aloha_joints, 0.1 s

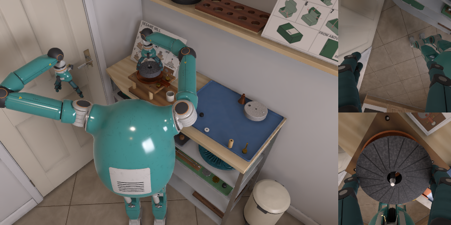R joints 114 33 -88 63 -70 89 -39, 544 -33 186, 1 -1 -100, 3 -100 2, 126, tips 0 -76 144, 12 75 145, -12 74 146. L joints 80 121 -50 131 -57 94 -74, 252 378 239, 0 -1 -100, -35 -94 1, 126, tips 0 75 145, 12 -74 147, -12 -74 147. Torso joints 480. Base. Camera -796 -186 1198, 69 2 -73, 2 -100 0
[1.403, 2.113, -0.867, 2.294, -0.994, 1.638, -1.295, 1.00, 0.000, 0.075, 0.145, 0.012, -0.074, 0.147, -0.012, -0.074, 0.147, 1.991, 0.569, -1.533, 1.104, -1.218, 1.555, -0.678, 1.00, 0.000, -0.076, 0.144, 0.012, 0.075, 0.145, -0.012, 0.074, 0.146, 0.480, 0.000, 0.000, 0.000]

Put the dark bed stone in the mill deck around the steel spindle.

[1.401, 2.114, -0.870, 2.296, -0.994, 1.636, -1.297, 1.00, 0.000, 0.075, 0.145, 0.012, -0.074, 0.147, -0.012, -0.074, 0.147, 1.987, 0.569, -1.531, 1.113, -1.222, 1.543, -0.672, 0.95, 0.000, -0.043, 0.152, 0.012, 0.047, 0.153, -0.012, 0.049, 0.152, 0.481, 0.000, 0.000, 0.000]
